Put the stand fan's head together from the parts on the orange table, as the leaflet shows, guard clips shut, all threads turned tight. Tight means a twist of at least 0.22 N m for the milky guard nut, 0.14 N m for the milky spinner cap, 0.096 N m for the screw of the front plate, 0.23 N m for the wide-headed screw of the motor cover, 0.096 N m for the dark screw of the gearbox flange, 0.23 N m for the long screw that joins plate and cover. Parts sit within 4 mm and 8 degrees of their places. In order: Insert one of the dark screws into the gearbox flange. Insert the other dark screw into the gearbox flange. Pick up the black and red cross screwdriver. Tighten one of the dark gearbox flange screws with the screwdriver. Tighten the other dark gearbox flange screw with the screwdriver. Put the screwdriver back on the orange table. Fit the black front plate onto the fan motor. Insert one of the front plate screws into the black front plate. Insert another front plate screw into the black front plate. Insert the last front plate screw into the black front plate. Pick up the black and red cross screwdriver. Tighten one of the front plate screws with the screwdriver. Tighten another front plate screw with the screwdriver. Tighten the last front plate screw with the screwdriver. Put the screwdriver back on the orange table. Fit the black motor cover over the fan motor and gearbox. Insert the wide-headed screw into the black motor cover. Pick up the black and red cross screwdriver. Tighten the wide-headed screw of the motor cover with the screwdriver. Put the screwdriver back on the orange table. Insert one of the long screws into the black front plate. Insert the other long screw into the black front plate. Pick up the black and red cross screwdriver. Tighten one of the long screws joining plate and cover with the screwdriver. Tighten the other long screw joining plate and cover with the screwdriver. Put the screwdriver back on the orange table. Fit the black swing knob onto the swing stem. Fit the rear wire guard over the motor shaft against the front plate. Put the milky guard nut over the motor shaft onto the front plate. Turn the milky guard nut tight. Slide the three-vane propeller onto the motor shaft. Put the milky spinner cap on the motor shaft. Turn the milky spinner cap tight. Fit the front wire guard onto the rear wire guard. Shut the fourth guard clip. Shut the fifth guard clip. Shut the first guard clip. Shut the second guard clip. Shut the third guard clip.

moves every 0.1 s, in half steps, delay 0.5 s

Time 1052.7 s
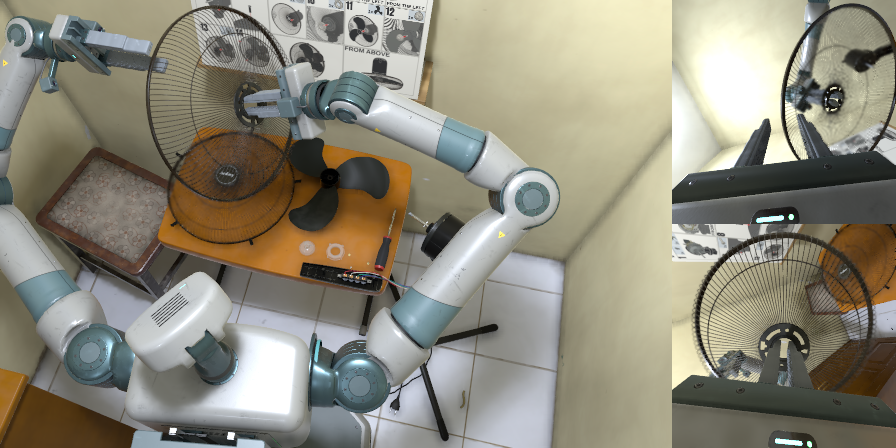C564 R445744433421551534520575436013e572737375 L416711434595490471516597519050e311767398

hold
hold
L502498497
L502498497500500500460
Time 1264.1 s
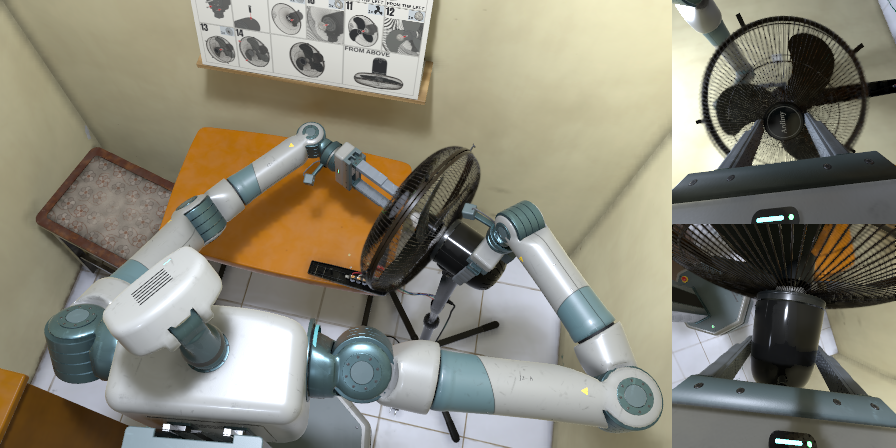C564 R565823381486598513565499576108e607763294 L525818416575502434499600501077e409814404

hold
hold
hold
L490496501
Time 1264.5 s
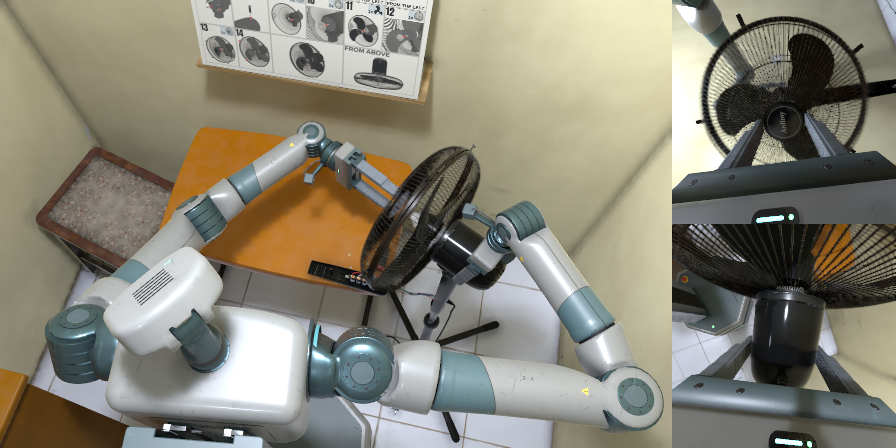C564 R565823381486598513565499576108e607763294 L525818416575502434499600502077e410813404

L484496507
L478496510
L479496511
L489496503
L500496493499500497500
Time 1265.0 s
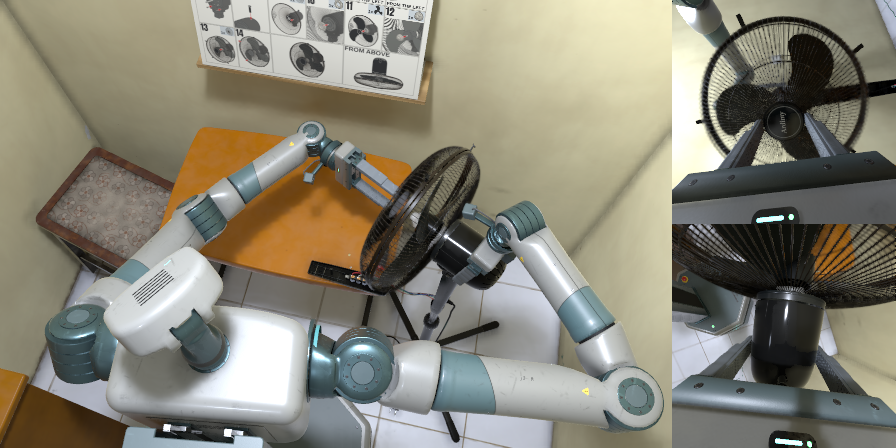C564 R565823381486598513565499576108e607763294 L524818416575502434498600502077e410813405

L508496486
L511496486
L507494488
hold
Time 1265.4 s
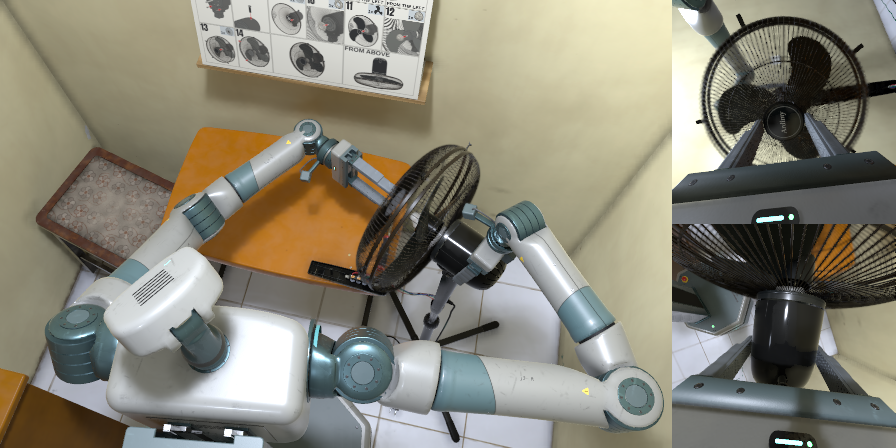C564 R565823381486598513565499576108e607763294 L522818418575503434498600502077e408813405

L499496494
hold
hold
L500498496
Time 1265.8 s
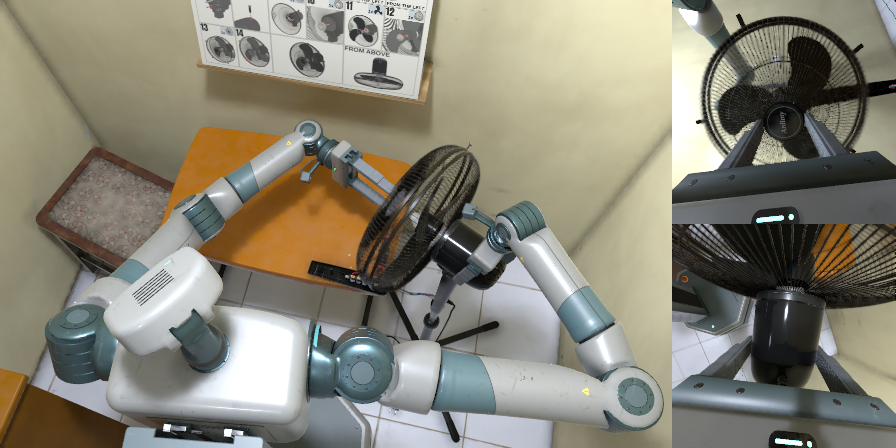C564 R565823381486598513565499576108e607763294 L523818417575502434499600502077e409813405

hold
L500498496
L498498496498498499500
L498498496
hold
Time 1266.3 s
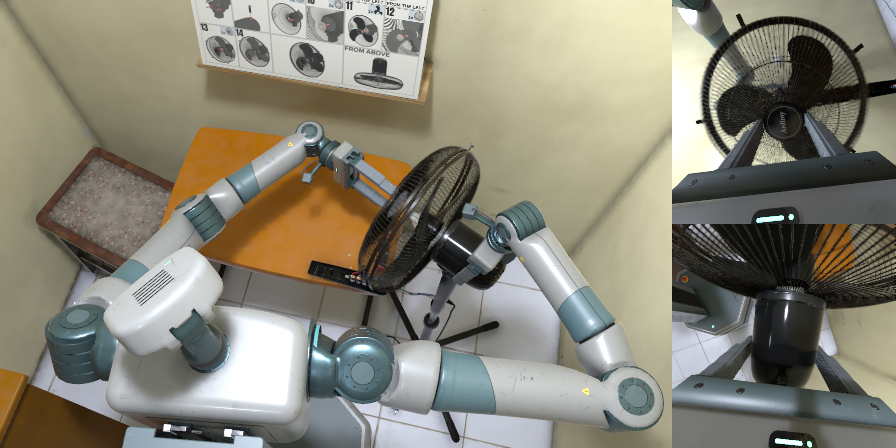C564 R565823381486598513565499576108e607763294 L524818416575502434499600502077e409814405

hold
hold
L500496496
L503496492
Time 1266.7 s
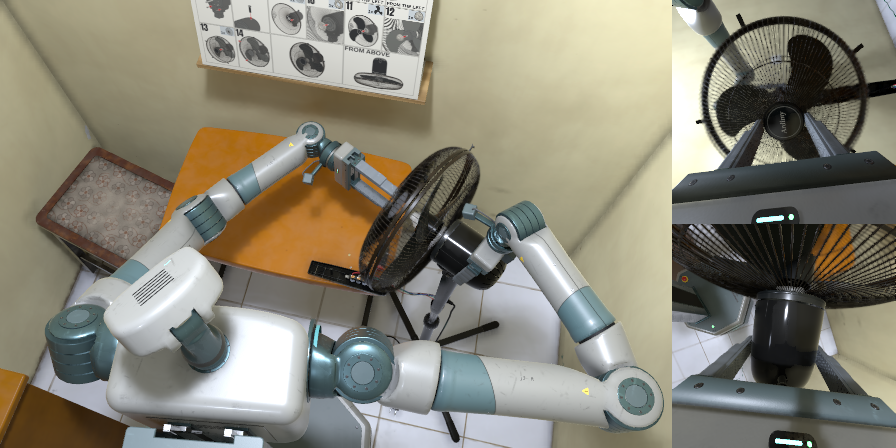C564 R565823381486598513565499576108e607763294 L524819416575502434499600502077e409814404

L505496489
L505496489
L506496490
hold
hold
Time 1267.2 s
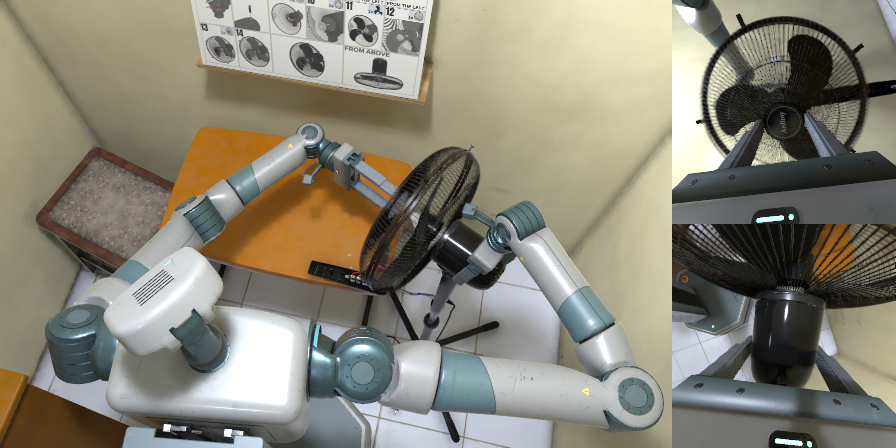C564 R565823381486598513565499576108e607763294 L524819416575502434499600501077e409814404

R494498499 L507496488
R493496500 L511496486
R492496502 L512496484
R491496504 L514496481
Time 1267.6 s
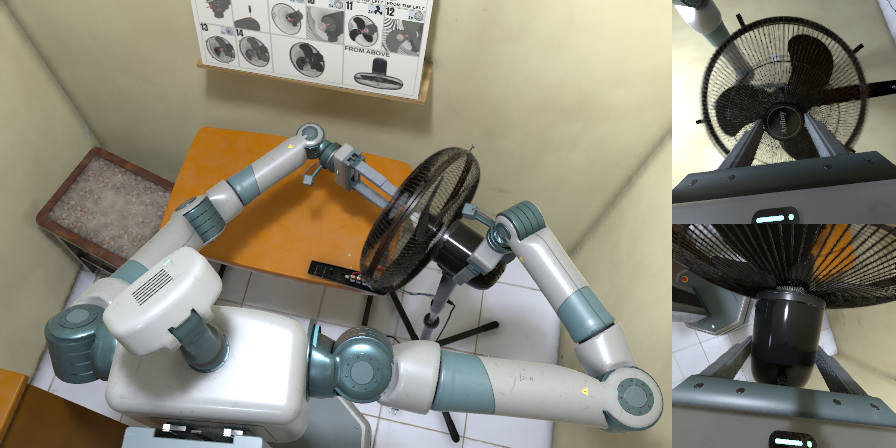C564 R565823381486598513565499576108e607763294 L524819416575502434499600501077e409814404

L514496481
hold
hold
L510496485
R493498500 L506496487
L503496492
R496498500 L499496494
R497498498 L498496496
L495496497
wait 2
L496496500
hold
R498498496501500503520 L497496498
hold
L498496496
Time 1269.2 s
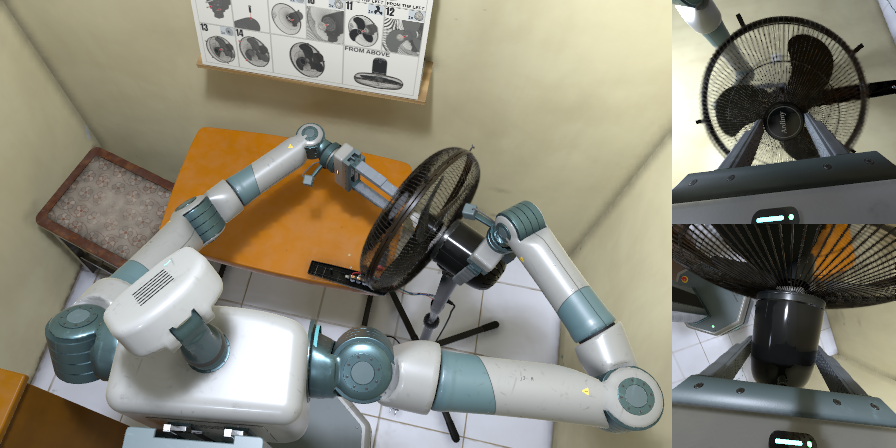C564 R565823381486598513565499576108e607763294 L524819416575502434499600501077e408814404

hold
hold
hold
hold
R504456493
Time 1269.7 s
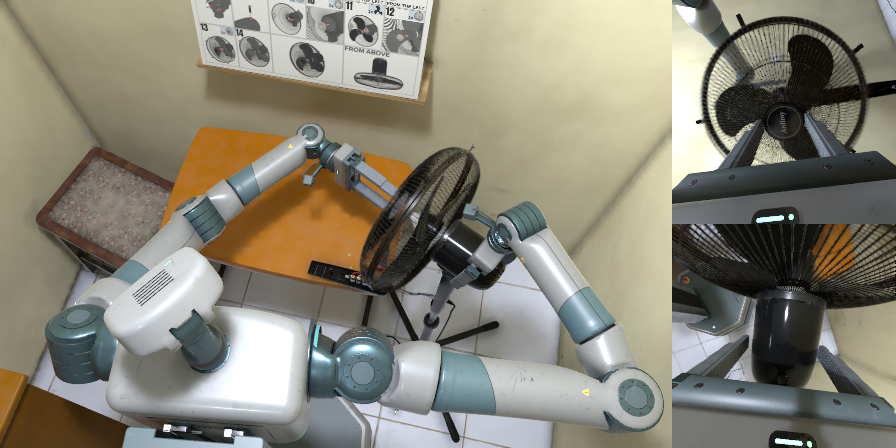C564 R565823381485598513565500576128e607763293 L524819416575502434499600501077e409814404

R509416489501500498496e500504504
R511384486
R508372486500500500470
R494368499502500504500
R475366513506498506464
R459368524507498507500
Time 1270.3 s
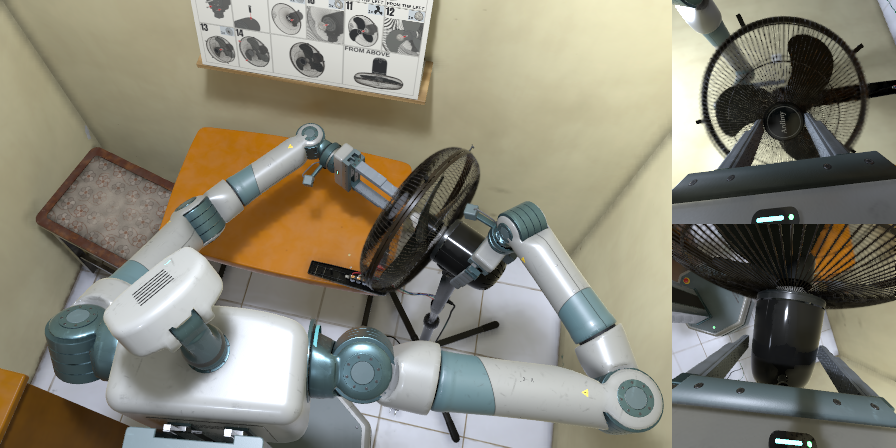C564 R566820381485598513565500576128e606764293 L524819416575502434499600501077e408814404

R448368534509500508464
R441372538511500509500
R435376544511500509484
R426386551511500509500
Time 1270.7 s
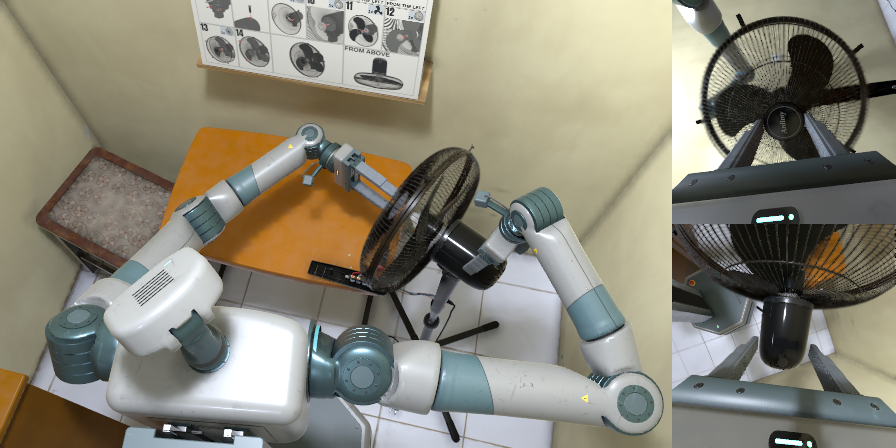C564 R567801380484598514565499576079e607761296 L524819416575502434499600501077e408815404

R417396557511500509495e490422576
R409406563511500509500
R404416567511500509495
R404440567509500508500
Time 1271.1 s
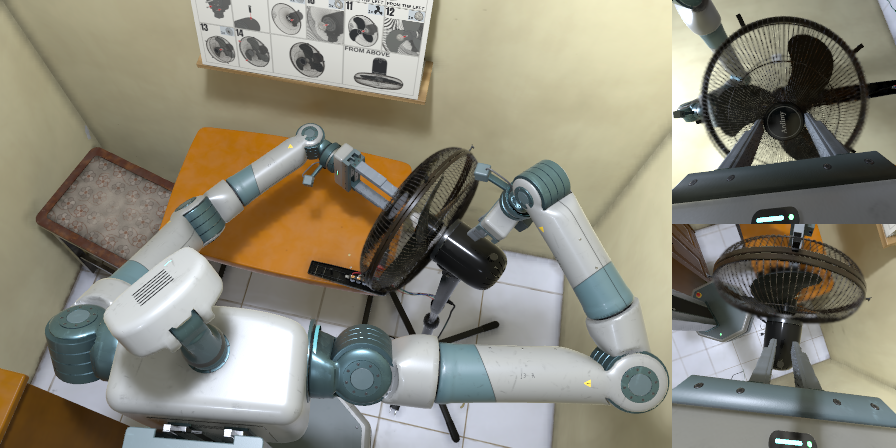C564 R559780385480596519565498576014e608752306 L524819416575502434499600501077e408815404

R409466566507500507500
R419498558
R433522548
R455524531
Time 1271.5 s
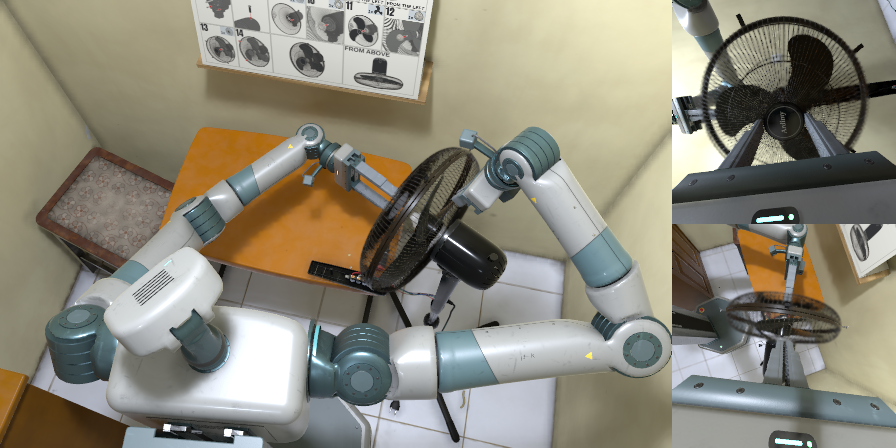C564 R547764395476594525565497576000e606740319 L524819416575502434499600501077e408815404

R474516515
hold
hold
hold
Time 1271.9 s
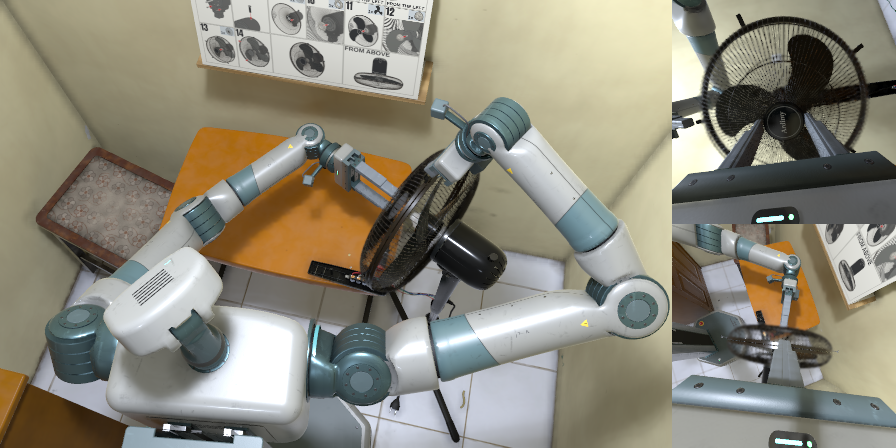C564 R533760405473592528565496576000e602732330 L524819416575502434499600501077e408815404

hold
hold
hold
R496498495
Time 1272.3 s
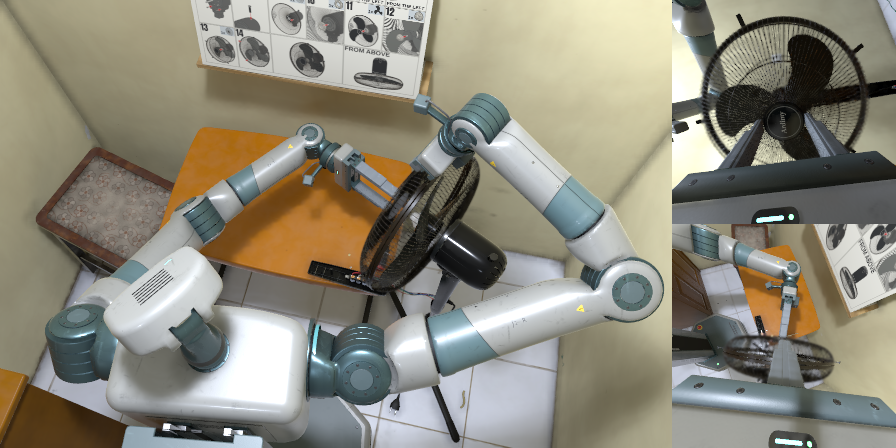C564 R529762409473592528565496576000e602731332 L524819416575502434499600501077e408815404

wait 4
R503512495
R508524491500498500500
R515524483
R521514478
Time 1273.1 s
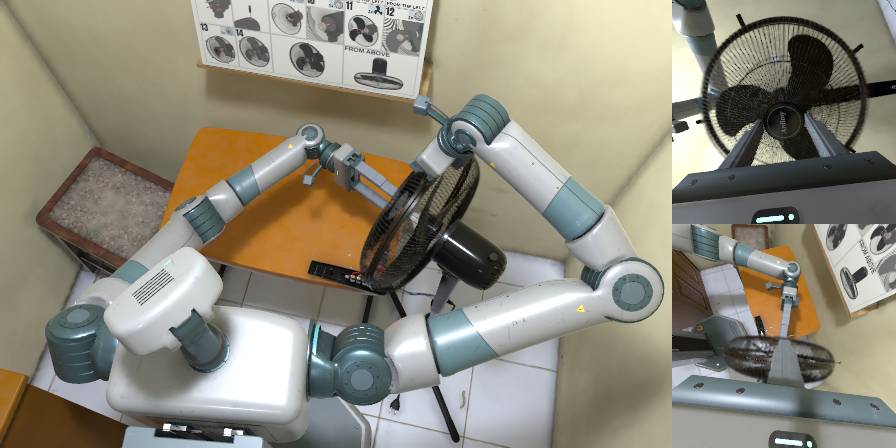C564 R529763408472592528565496576000e602731332 L524819416575502434499600501077e408815404

R521506478
R520504479
R516506482
R512510484
R509514489
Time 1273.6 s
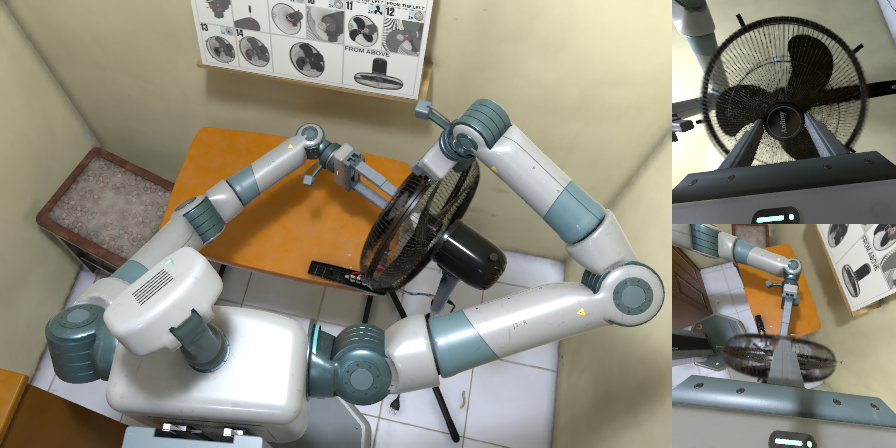C564 R531766407472592528565497576000e603735329 L524819416575502434499600501077e408815404

R505514492
R501510494
hold
hold
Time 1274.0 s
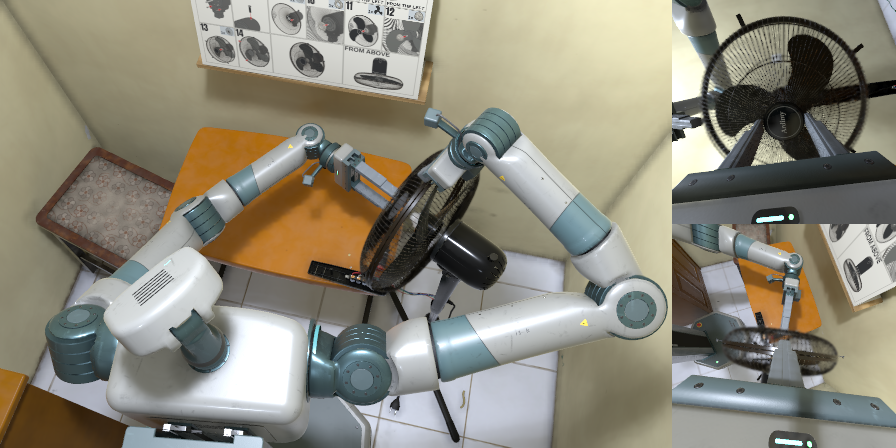C564 R534767404472592528565497576000e604737326 L524819416575502434499600501077e408815404

R499508497
R499510497
R499512497
hold
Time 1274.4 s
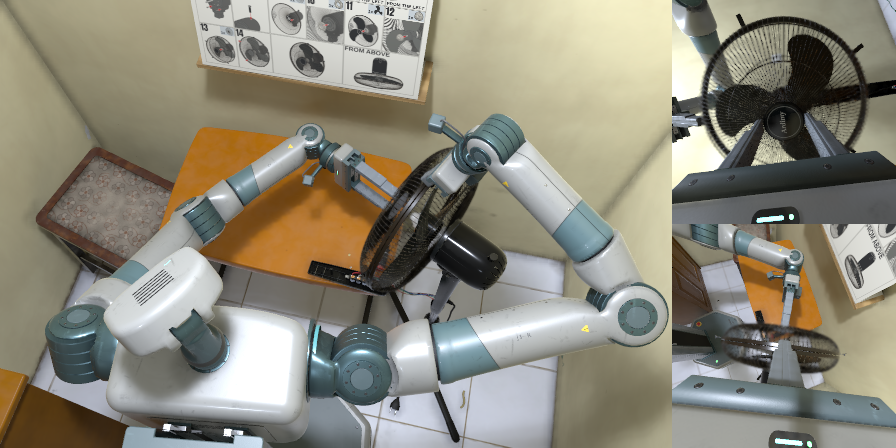C564 R535769403472592528564496576000e605739324 L524819416575502434499600501077e408815404

hold
R497484498e497484505
R498460503
R506448528496500502500
R519450557496502507500
R538478587495502508500
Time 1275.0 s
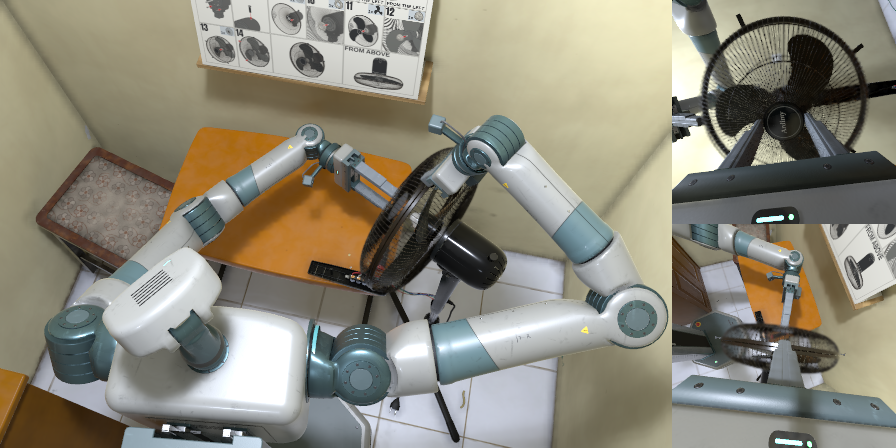C564 R535769403472591529564496576000e605739324 L524819416576502435499600501077e409815404

R554508607492502509500
R565534616492502509500e485496559
R570548619492502509500e484498560
R571560613493502507500
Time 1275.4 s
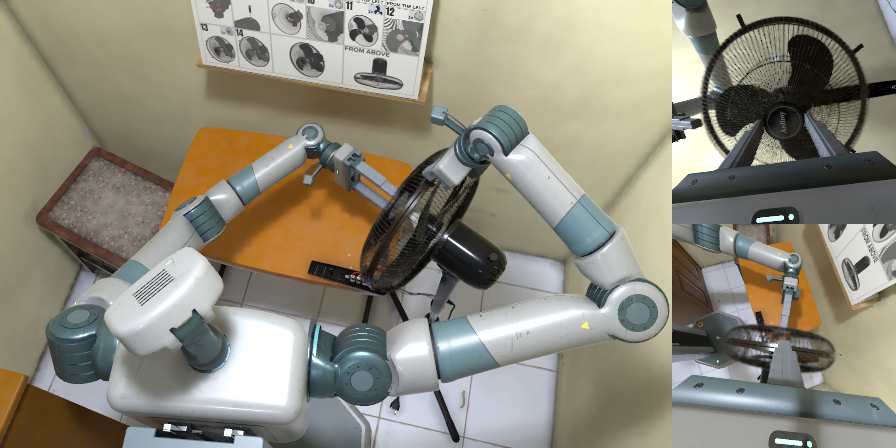C564 R537763407471592527565498576000e604735327 L524819416575502434499600501077e408815404

R572572608494500506500
R571584601495500504500
R571594594493500503500
R571600587
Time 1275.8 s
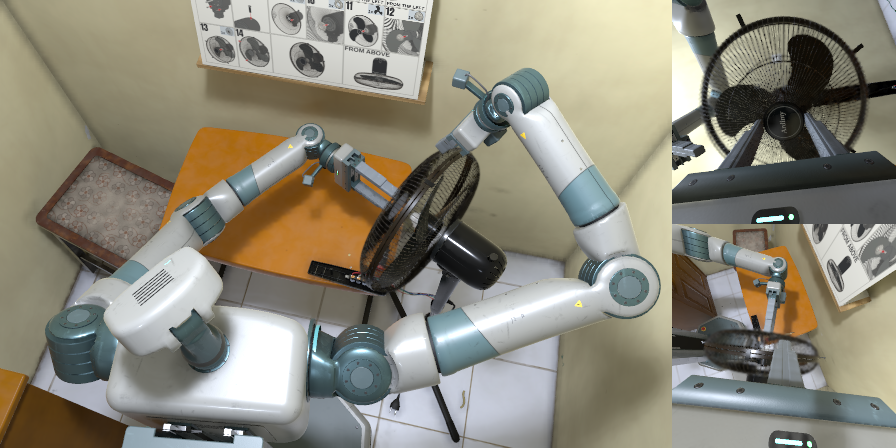C564 R546766425465591522565506576000e601734336 L524819416575502434499600501077e408815404

R564604578496500500500
R542602554
R519594531e488530538
R500566512499500497500e493518519
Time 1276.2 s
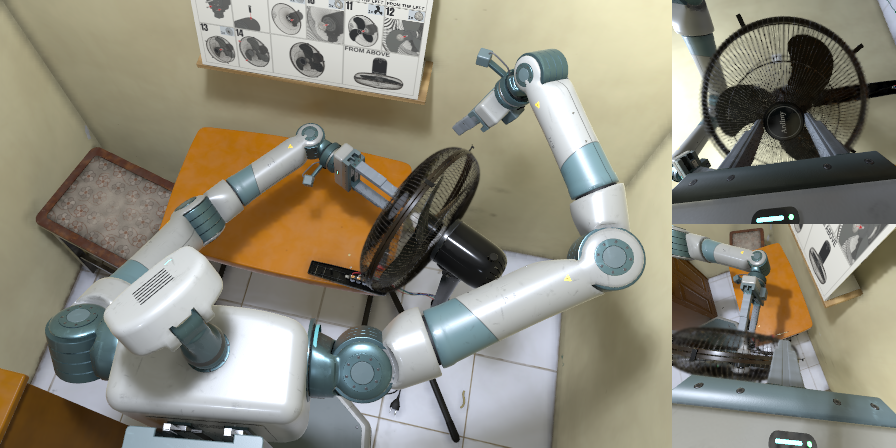C564 R557778441462591518564512576000e598735347 L524819416575502434499600501077e408815404

hold
hold
hold
hold
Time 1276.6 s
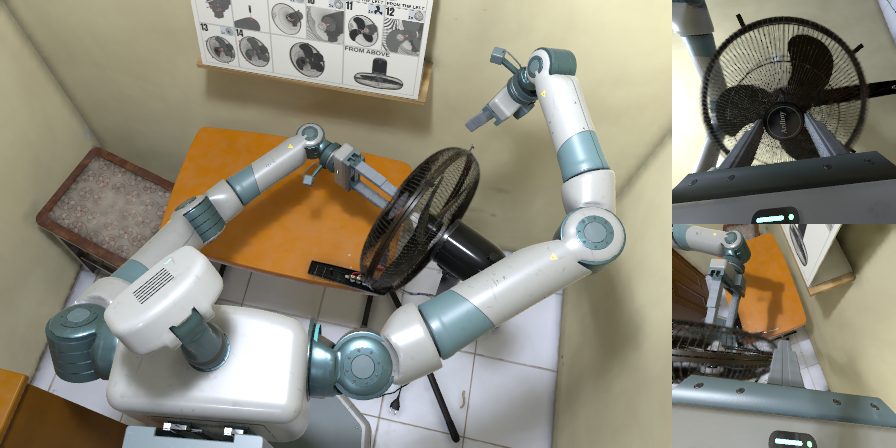C564 R565794452461591516564514575000e595740355 L524819416575502434499600501077e408815404

hold
R495504485502500501500
R493510474
R501512468
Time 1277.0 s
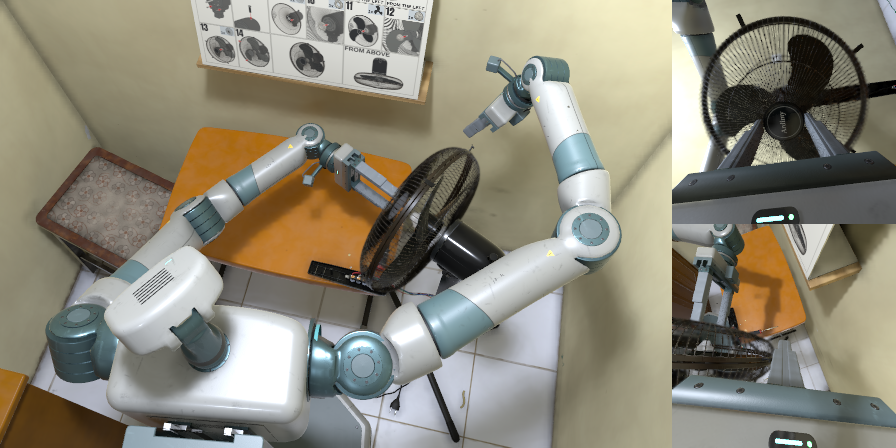C564 R565799452462591515564514575000e595741356 L524819416575502434499600501077e408815404

R511506467
R516502470
R516500475
R509502475
R506502475
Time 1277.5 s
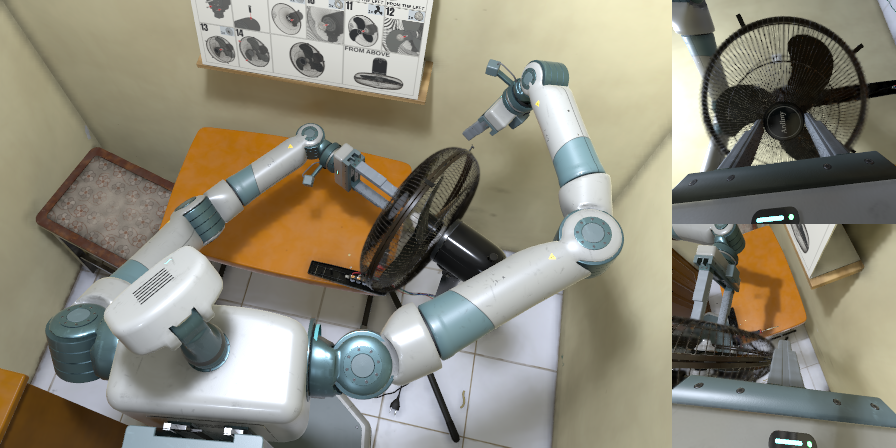C564 R565801450462591516564514575000e597742353 L524819416575502434499600501077e408815404

R500502477
R495502478
R493502484
hold
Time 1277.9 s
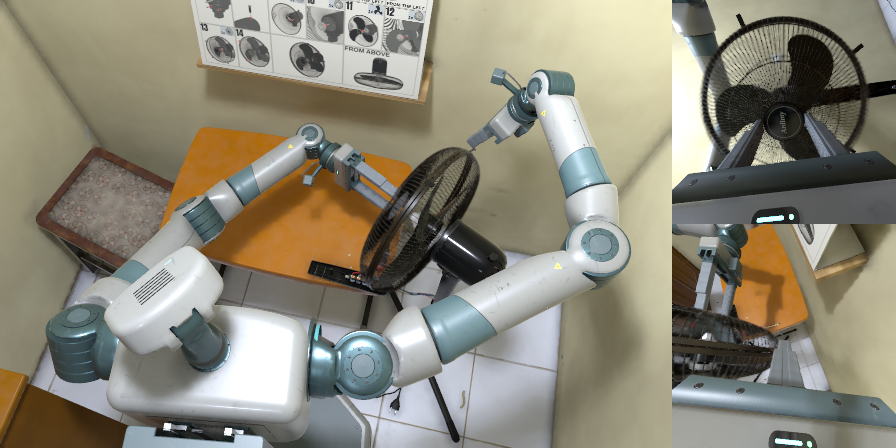C564 R568801446462591516564514576000e599743349 L524819416575502434499600501077e408815404

hold
hold
R512490515
R530478531
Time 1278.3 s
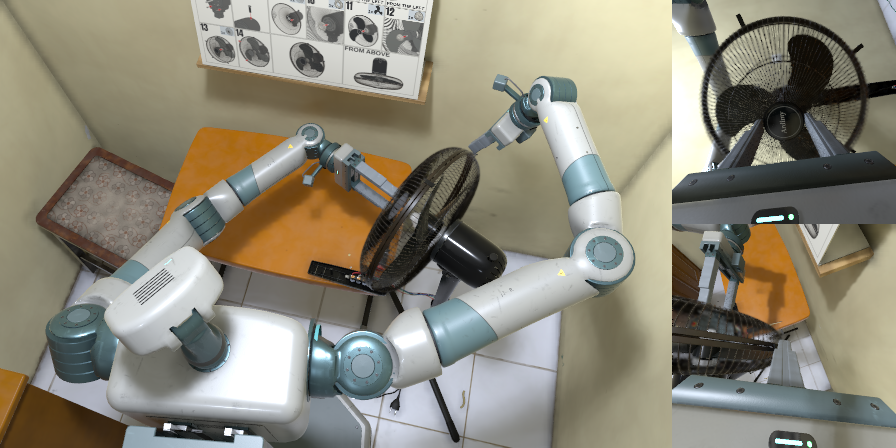C564 R568802443462591516564514575000e600744346 L524819416575502434499600501077e408815404

R554462527499498497500
R569450503500500493500 L499496497500500500521
R575444459499500490500
R571442420500500486510e521482440
R563444391500500486509
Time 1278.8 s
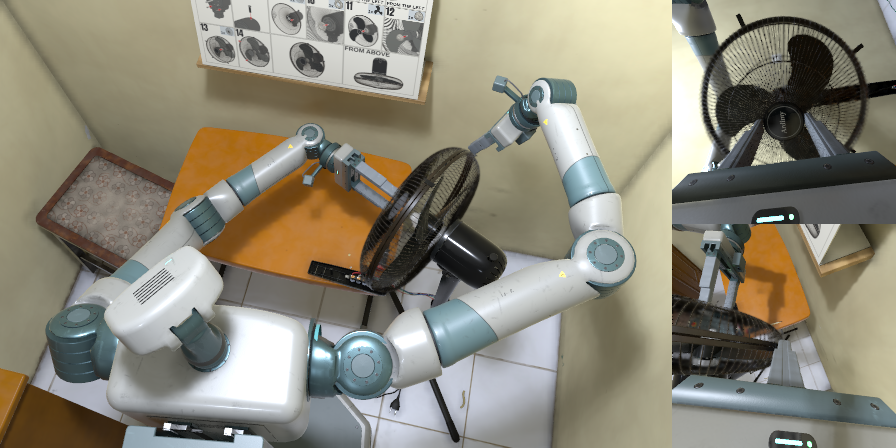C564 R569802444462591516564514576000e599744348 L524819416575502434499600501077e408815404

R551448376499498483533
R533458367498498485500
R516468361496498483540
R497478357496500483533
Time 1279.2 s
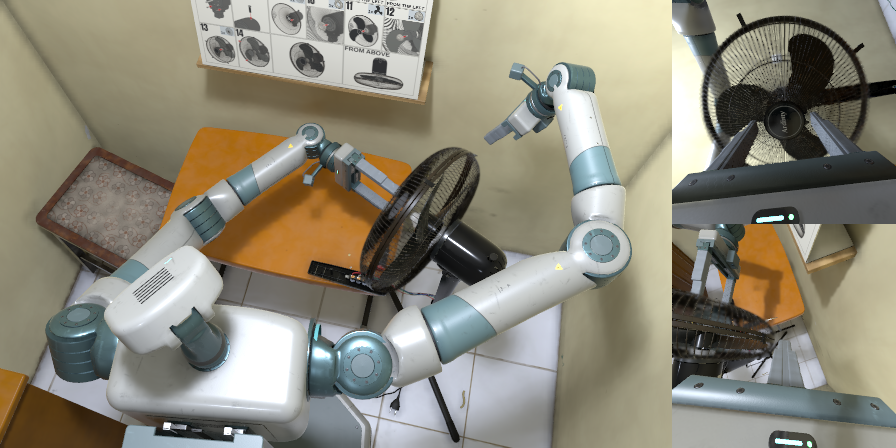C564 R579795443464592516564512576000e600742346 L524818416575502434499600501098e408815404

R484486356496500483540
R471492357496500483530
R460498360497498486524 L496498500
R446506367497498489500 L488498504
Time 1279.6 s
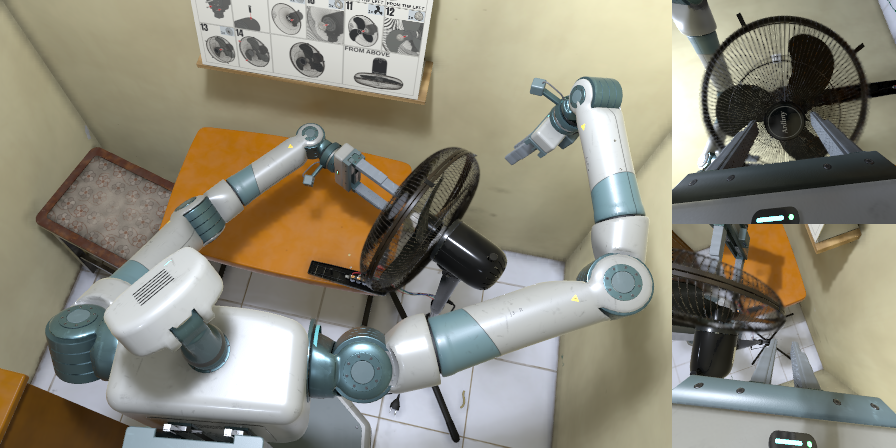C564 R588787422473595515565506576050e605743328 L524819416575502434499600501098e408815404

R435512374497498493514 L477496514
R422520383498500496500 L460496529
R420522394 L446496542
R437518423e497534460 L441496546e487486513
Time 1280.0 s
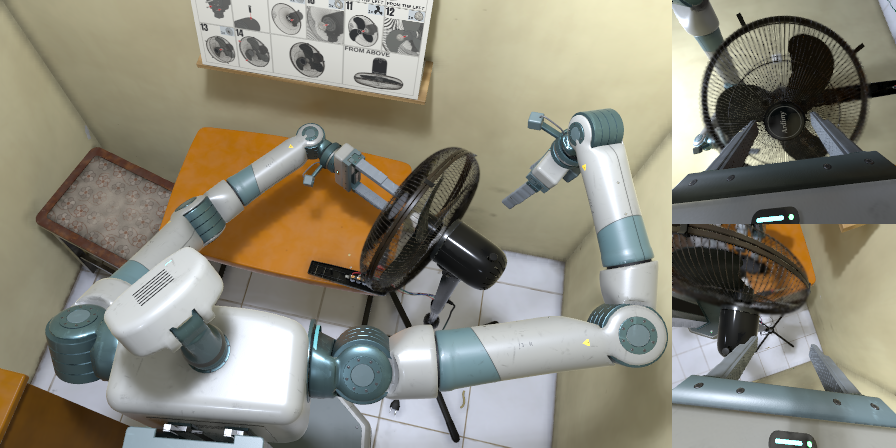C564 R585785403481597514565501576111e607751312 L524819416575502434499600501098e409815404

L442496544e485482517
L460496529
L476496516
hold
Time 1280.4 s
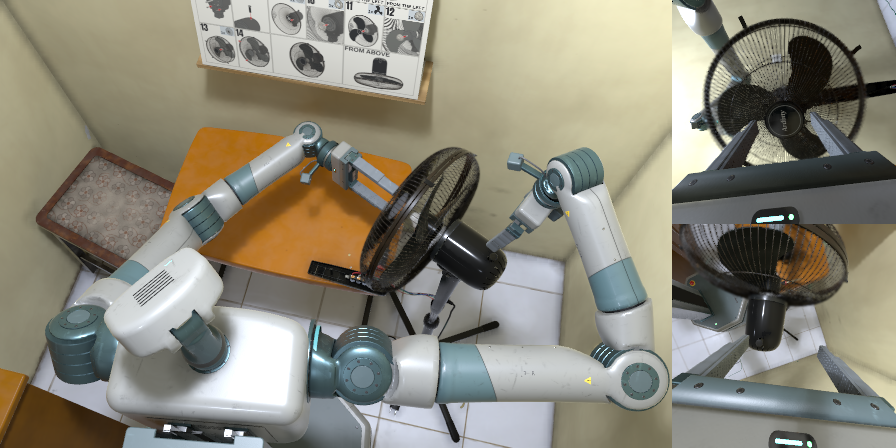C564 R576788383486598514565499576128e607758299 L521819418575502434499600501098e406814405

hold
L497498498
hold
hold
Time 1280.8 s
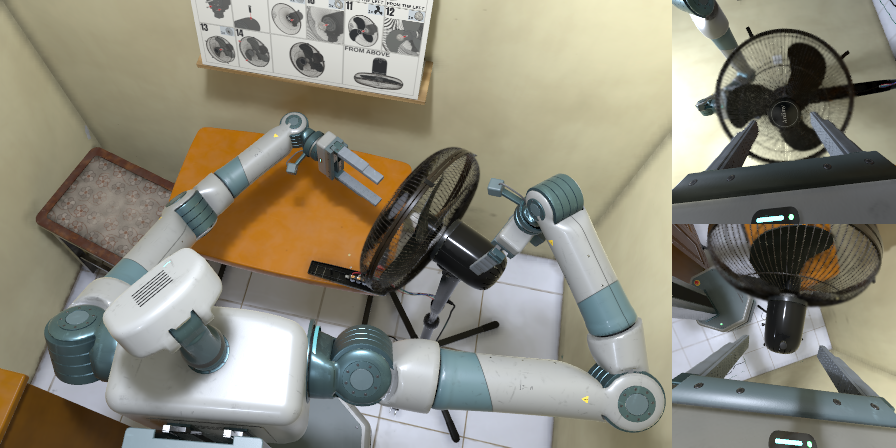C564 R570790376486598514565499576128e607761296 L513818425575502434499600501098e404812407

hold
hold
L497498498
R494496501 L494498499
R493498503500498500500 L492498502 B500501498
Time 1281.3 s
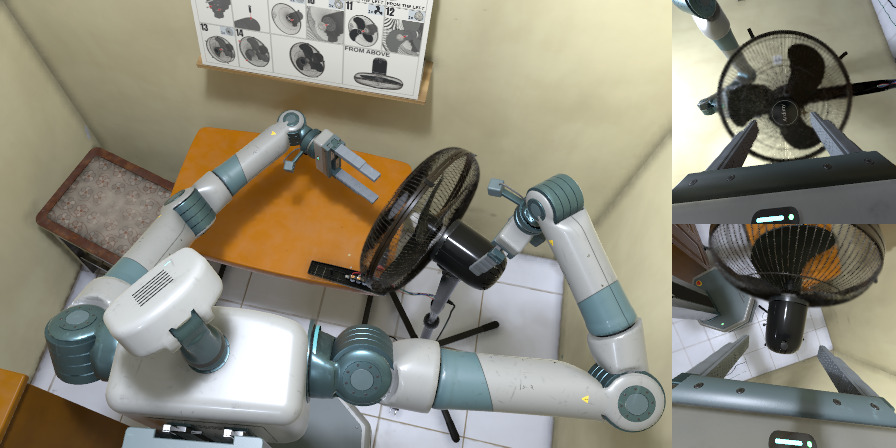C564 R570790376485598513565500576128e607761296 L512818426575502434499600501098e403812408

R490498508 L488498504501498498500 B499500496
R489498510500496500500 L485496505 B499500494
R487496513 L481496504500496500500 B500499493
R485498517500496500500 L479496508500496500500 B500500492
R482498522500496500500 L474498512500494500500 B499499491
R480498525500494500500 L470498514 B499499489
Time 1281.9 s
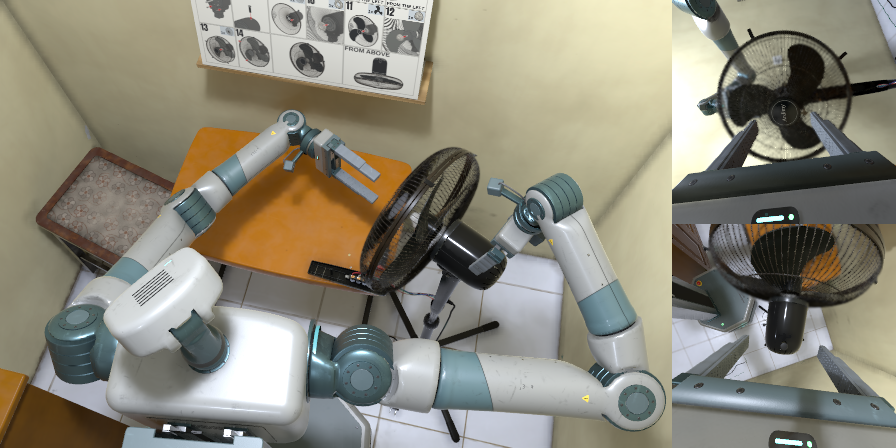C564 R569790376485598513565500576128e607760296 L512818426575502434499600501098e403812408

R477496526501494498500 L467496515500494500500 B500499488
R476496530500492500500 L466496517500494500500 B500500487
R473498535500492500500 L461498521500492500500 B499499486
R471498539500492500500 L457498520500492500500 B499499484
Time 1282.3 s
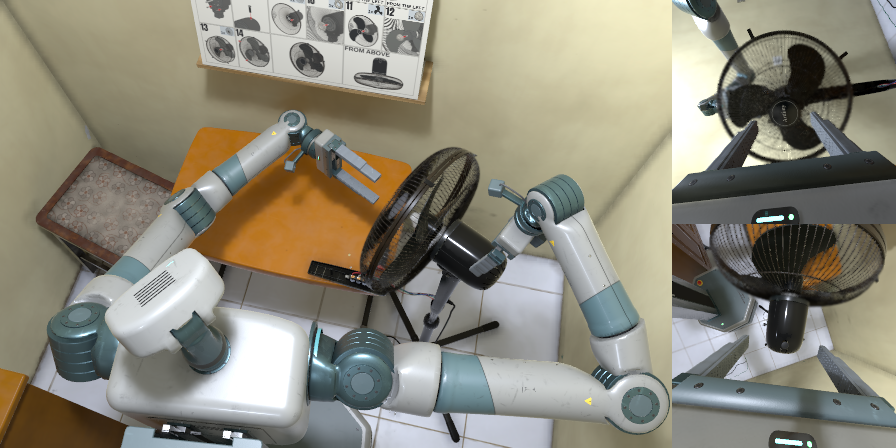C564 R570790376485598513565500576128e607758295 L513818425575502434499600501098e403813408

R469498538501492498500 L455498519500492500500 B499499483
R469498542503492499500 L453498523500490500500 B499499482
R465496544502490501500 L449498525500490500500 B499499482
R465498549502490501500 L446498525500490500500 B499499481
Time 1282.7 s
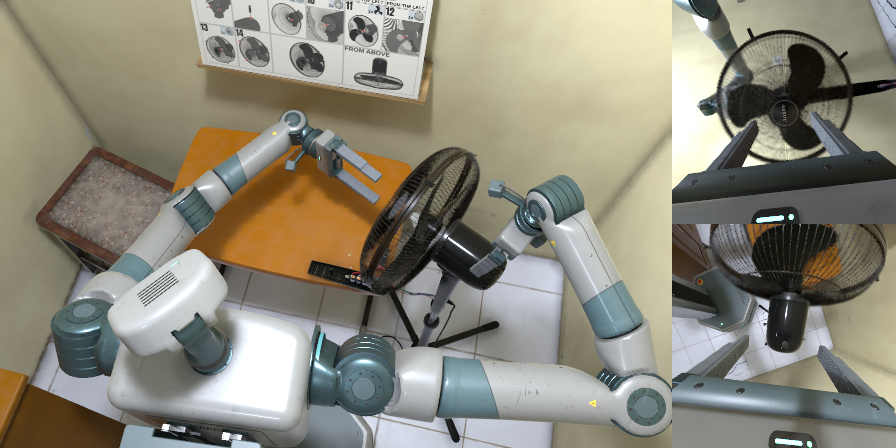C564 R570790375485598513565500576128e608755293 L513818425575502434499600501098e402814410

R462498549500488500500 L444496529501490498500 B499499480
R463498552500488500500 L443496528501490498500 B499498479
R460498553500488500500 L442496530500488500500 B499498478
R461498556500488500500e497460564 L439498530500488500500 B498498477
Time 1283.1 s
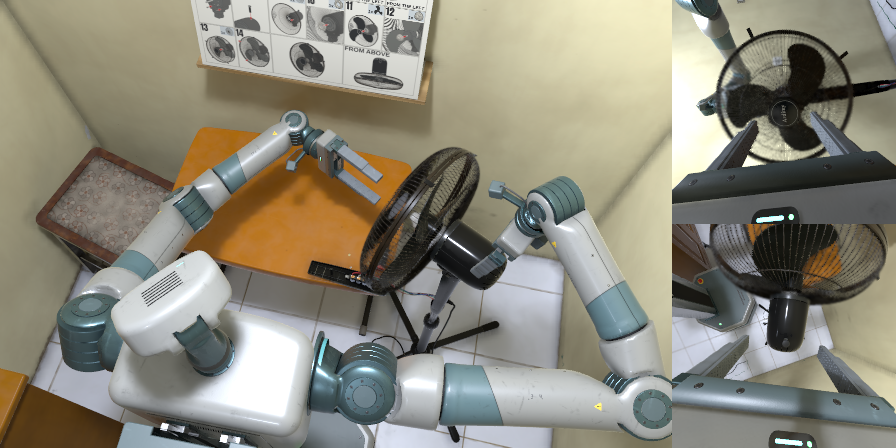C564 R570790375486598513565499576128e609750291 L514818425575502434499600501098e400816412

R458496556502488501500e495462568 L438498532500488500500 B498499477
R457496558503488499500 L435498532500488500500 B499499476
R456496560501488498500 L432498533500488500500 B499499476
R455498564500488500500 L433500536498486499500 B499498476
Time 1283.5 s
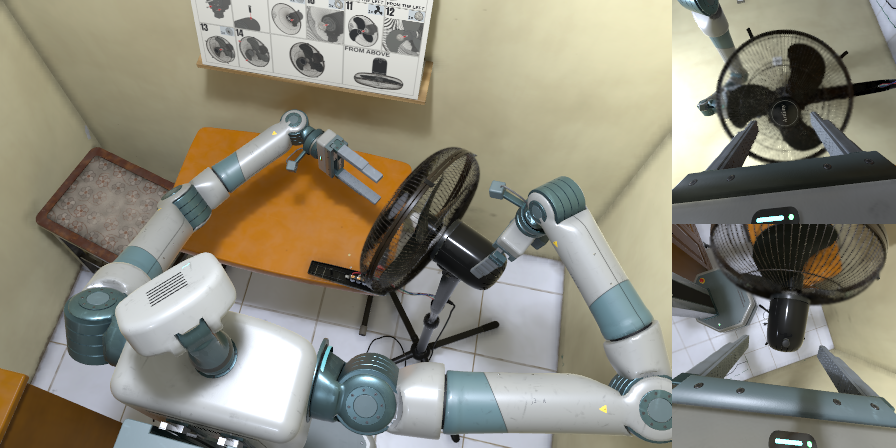C564 R571790374485598513565500576128e610745289 L514818425574502433499600502098e399818414

R455498564500486500500 L433498536498486499500 B498498475
R454498563502486501500 L431496535501486498500 B499498475
R453498560502486501500 L431496535501488498500 B499499475
R452496562502486501500e489470578 L431498535500488500500 B499499475
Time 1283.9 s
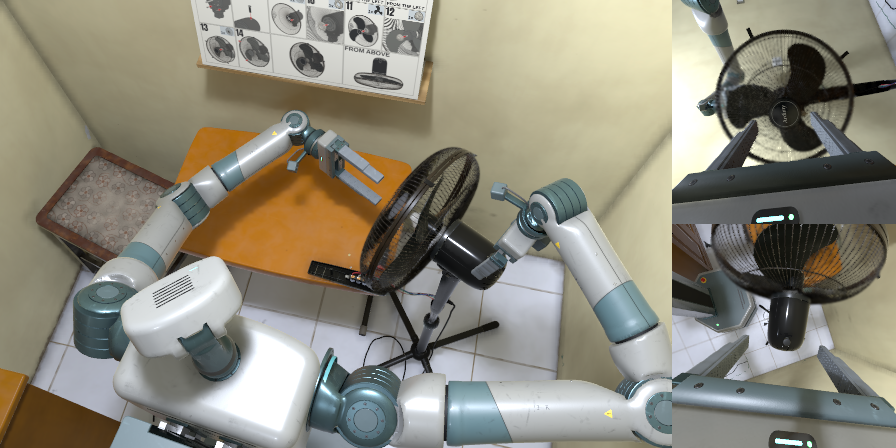C564 R571790374486598513566500575128e609740287 L514818424574502433499600502098e397819417

R453498565500486500500 L430498537500488500500 B498498475
R454496563501486498500 L431498535500486500500 B498498475
R456498562501486498500 L432498533500486500500 B498498475
R455498561501488498500 L433498536500486500500 B499499475
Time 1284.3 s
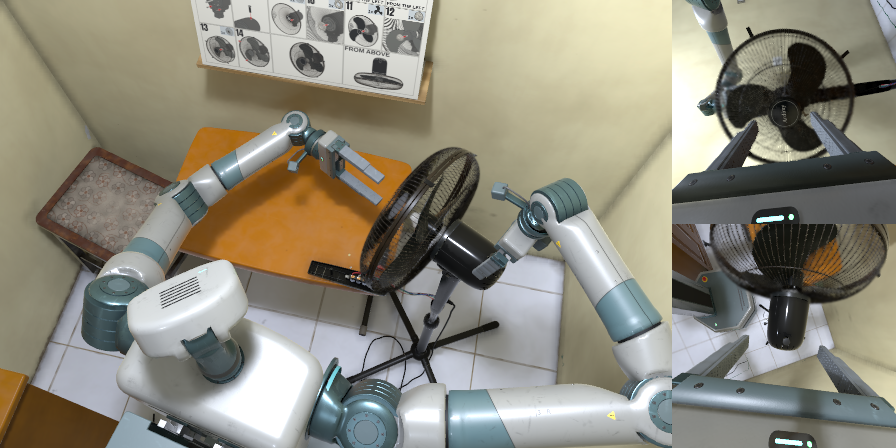C564 R571790374485598513566500575128e609735285 L514818424574502433499600502098e395821419

R454498563502488501500 L433498536500488500500 B499499476
R455498564502488501500 L433500536500488500500 B499499476
R456498562502488501500 L436498535498488499500 B499498477
R460498557500488500500 L438496532501488498500 B499498477
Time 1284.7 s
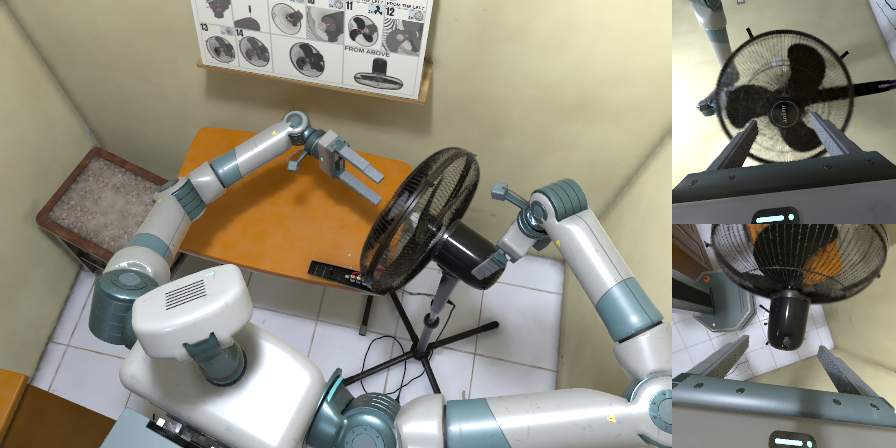C564 R571790373486598513566500575128e607731284 L515818424574502433499600502098e394821421

R461498556500488500500e485484573 L440498531501488498500 B498498478
R459498555500488500500 L442498530501488498500 B498499478
R460498553501488498500 L442498530500488500500 B499499479
R461498551501488498500 L444498529500490500500 B499499480
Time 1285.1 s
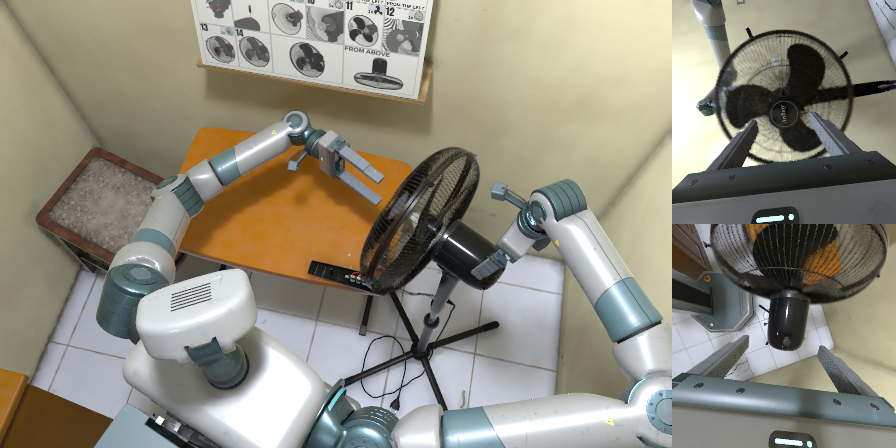C564 R571789374485598513566500575128e605729283 L514818424574502433499600502098e393821423

R467500550500490500500 L447498528500490500500 B499499482
R469498546502490501500 L451498526500490500500 B499499482
R469498542502490501500 L452498524500490500500 B499499483
R470498540502490501500 L456498522500492500500 B499499484
